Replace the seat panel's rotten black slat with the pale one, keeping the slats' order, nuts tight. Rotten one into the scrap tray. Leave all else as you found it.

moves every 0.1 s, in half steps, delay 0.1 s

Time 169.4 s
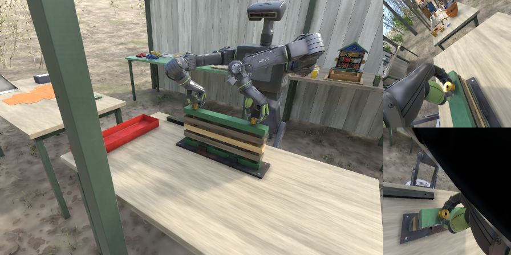C527 R503594502500600501594500534019t515530624i524564625m507563625r490543556l478542551e495553561 L565593459499600500413500549019t515470624i524436625m505435625r490457556l478458551e616524476

L501504507
Rt502515496 L498504507
Ri498490497 L497504506i498509497
Rt502514496m499492496 L497504503
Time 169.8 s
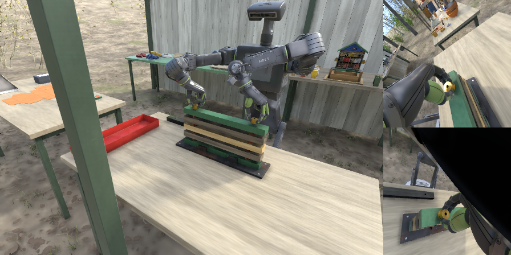C527 R503594502500600501594500534019t515529624i524564625m507563625r490543556l478542551e495553561 L565593459499600499413500549019t516469624i524436625m505435625r490457556l478458551e616524476

Ri498491497 L499502499
hold
L504496502
Rt502516495i499490497m500492496
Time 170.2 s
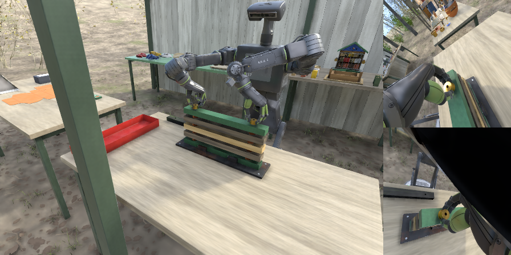C527 R503594502500600501594500534019t515529624i523564625m506562625r490543556l478542551e495553561 L564594459500600500413500549019t515469624i523436625m505435625r490457556l478458551e615524476

Rt502517495i499489497m500491496
hold
hold
Lt501482494m501510496
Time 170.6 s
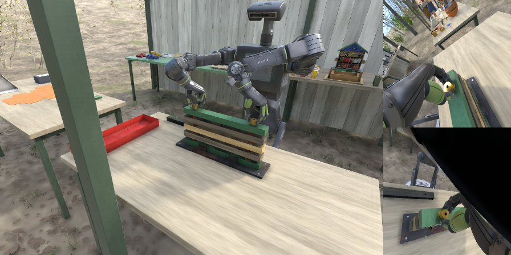C527 R503594502500600501594500534019t515529624i524564625m506563625r490543556l478542551e495553561 L565594459500600500413500549019t515470624i523436625m505435625r490457556l478458551e615524476

Rt501516495m500492496
L504498502
Rt501515496i498490497m500492497
Rt502514496 L503498500
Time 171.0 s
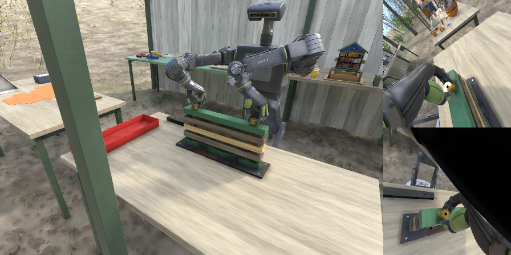C527 R503594502500600501594500534019t515529624i524564625m506563625r490543556l478542551e495553561 L565594459500600500413500549019t515470624i523437625m507435625r490457556l478458551e615524476

hold
hold
R501502501 L503502500
R501504501 L503506500
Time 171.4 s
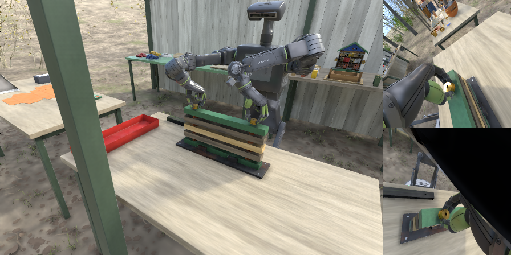C527 R503594502500600501594500534019t514529624i523564625m506563625r490543556l478542551e495553561 L565594459500600500413500549019t515470624i523437625m507435625r490457556l478458551e615524476

R501504501
R501502501500502500500 L503502500500504500500t502478493e497496503
R501502501500514500500 L503502500500514500500t502477492m499510496
R501502501500532503500 L503502500500532500500t502476492i499508497
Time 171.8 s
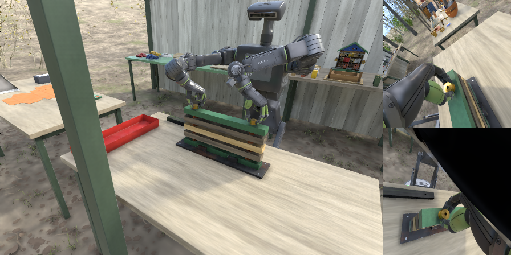C527 R503594502500600501594500533019t515529624i523564625m505563625r490543556l478542551e495554561 L565595459500600499414500550019t515471624i523438625m507436624r490457556l478458551e615524476

R500502503500566503500e461504558 L504502502501566501500
R500502503501598501500 L504502502501598501500m500511496
R500502506501612501500 L504502502500612500500t502475491i499509497e580482483
R500502506501616501500 L506502500500616500500t502474491
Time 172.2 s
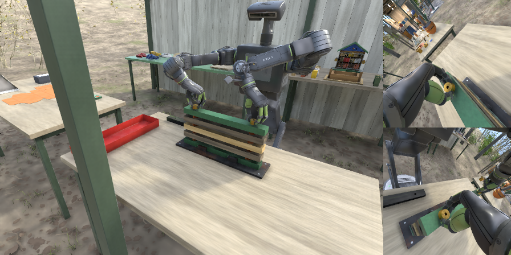C527 R503594502500600501599500488019t514529624i523564625m506563625r490543556l478542551e487555574 L565595459499600500445500584019t515471624i523438624m506436624r490457556l478458551e623521475

R501502504501610501500e471488595 L506502500500610500500e597500484
R501502504501602501500e480472579 L506502500500602500500t501475491
R501502504501594501500 L506502500500594500500
R501502504501588501500 L506502500501588501500t500477492i498508497m500510496
